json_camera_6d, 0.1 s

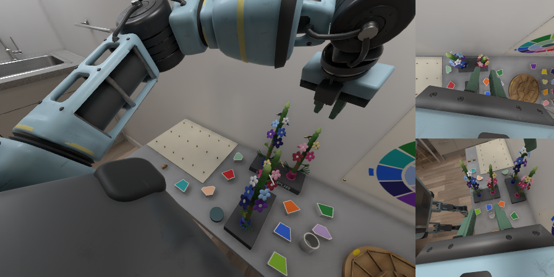R 306 76 203, -54 27 80, 61 -53 59, 42. L 268 -65 355, 38 43 82, 64 52 -57, 22. Base. Head 44 42. Camera 522, 0 -74 -67
{"right": {"position": [0.306, 0.076, 0.203], "rotation": [-0.582, -0.804, -0.123, 0.607, -0.531, 0.591], "gripper": 0.042}, "left": {"position": [0.268, -0.065, 0.355], "rotation": [0.666, -0.742, 0.075, 0.640, 0.516, -0.570], "gripper": 0.022}, "base": [0.000, 0.000, 0.000], "head": [0.774, 0.736]}

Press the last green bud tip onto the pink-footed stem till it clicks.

{"right": {"position": [0.306, 0.076, 0.203], "rotation": [-0.582, -0.804, -0.124, 0.607, -0.531, 0.592], "gripper": 0.042}, "left": {"position": [0.265, -0.068, 0.349], "rotation": [0.667, -0.741, 0.078, 0.640, 0.516, -0.569], "gripper": 0.022}, "base": [0.000, 0.000, 0.000], "head": [0.774, 0.736]}
